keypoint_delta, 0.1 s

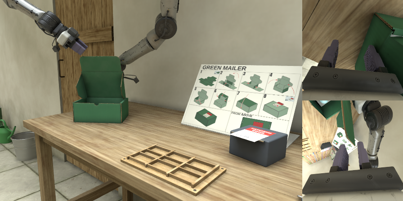R -317 -44 1071, 73 65 20, 9 -38 92, 24. L -178 205 1199, 0 100 0, -10 0 -99, 59. Base. Camera 291, 0 18 98, 100 0 0

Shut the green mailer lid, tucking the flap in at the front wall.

R500500499 L500501498498501495499501504 B500500500
